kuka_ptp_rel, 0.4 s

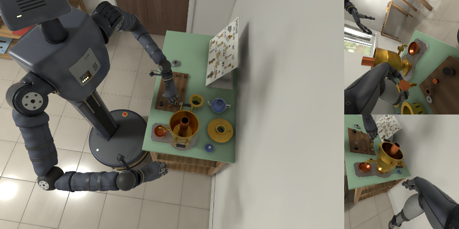R joints 29 38 -34 96 66 -69 -33, 520 -171 268, 0 0 -100, 46 89 0, 96, tips 15 -12 123, 21 106 124, 4 106 125, -13 107 122, -28 104 102. L joints -23 42 -11 110 53 -34 -69, 381 277 141, 43 17 -89, -37 93 0, 18, tips 15 -24 124, 15 -70 125, 6 -44 67, -10 -40 59, -21 -39 54. Torso joints 886. Base. Camera 675 -268 1313, -20 35 -92, 85 52 1

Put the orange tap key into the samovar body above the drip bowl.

L: PTP_REL {A1 7.06, A2 -12.92, A3 -4.00, A4 10.65, A5 -20.17, A6 -18.25, A7 13.65}
L: GRIP(2.7)
L: SET_middle({middle_x 0.0, middle_y -0.5, middle_z -3.0})
L: SET_ring({ring_x 0.1, ring_y -0.8, ring_z -1.0})
L: SET_little({little_x 0.0, little_y -1.0, little_z -0.9})
